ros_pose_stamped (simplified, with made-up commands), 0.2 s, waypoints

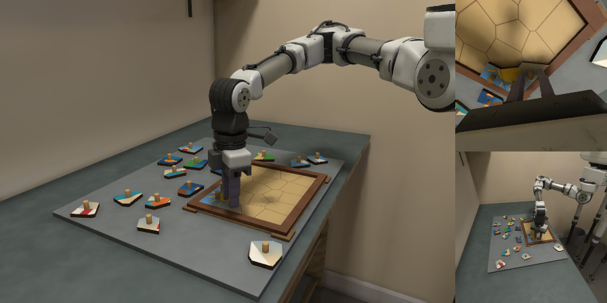R 610 103 47, 0 0 -100, -78 63 0, 28. Base. Camera 294 650 390, 48 -81 -35, -86 -50 -1
pose: {position: {x: 0.6103, y: 0.1034, z: 0.0471}, orientation: {x: -0.430, y: 0.903, z: 0.001, w: 0.003}}
gripper: {position: 0.0278}
base: {forward: 0.0000, left: 0.0000, turn_left: 0.000}

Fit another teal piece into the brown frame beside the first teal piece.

pose: {position: {x: 0.6093, y: 0.1000, z: 0.0637}, orientation: {x: -0.426, y: 0.905, z: 0.001, w: 0.003}}
